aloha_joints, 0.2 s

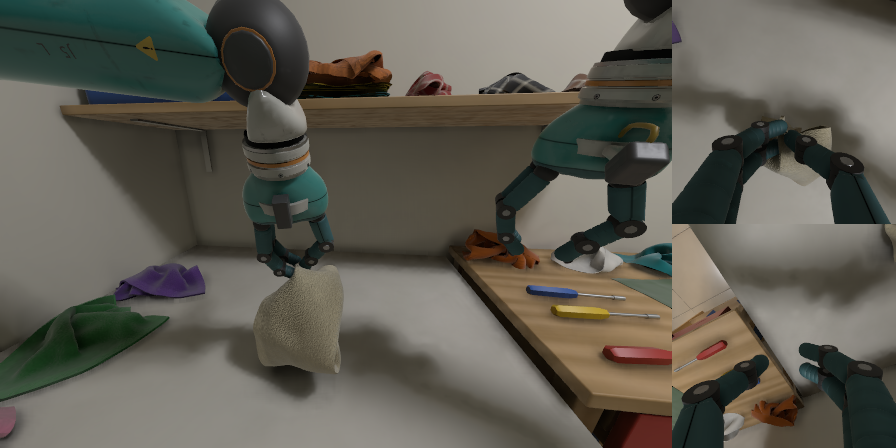R joints 65 63 -44 117 73 -97 -2, 460 -224 984, 27 -1 -96, 42 90 10, 31, tips 0 -24 145, 12 23 146, -12 23 146. L joints 87 45 -76 110 -116 82 3, 485 72 938, 39 1 -92, 13 -99 5, 0, tips 0 8 145, 12 -5 147, -12 -8 147. Torso joints 484. Base. Head 3 17. Camera 201 5 1085, 95 5 -30, 5 -100 0
[1.525, 0.793, -1.333, 1.919, -2.026, 1.435, 0.059, 0.00, 0.000, 0.008, 0.145, 0.012, -0.005, 0.147, -0.012, -0.008, 0.147, 1.138, 1.102, -0.767, 2.046, 1.266, -1.691, -0.041, 0.24, 0.000, -0.024, 0.145, 0.012, 0.023, 0.146, -0.012, 0.023, 0.146, 0.484, 0.000, 0.000, 0.000, 0.052, 0.300]

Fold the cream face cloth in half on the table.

[1.536, 0.807, -1.325, 1.971, -2.031, 1.459, 0.093, 0.00, 0.000, -0.025, 0.122, 0.012, 0.021, 0.131, -0.012, 0.022, 0.131, 1.138, 1.101, -0.767, 2.046, 1.266, -1.691, -0.041, 0.24, 0.000, -0.024, 0.145, 0.012, 0.023, 0.147, -0.012, 0.023, 0.146, 0.484, 0.000, 0.000, 0.000, 0.054, 0.301]
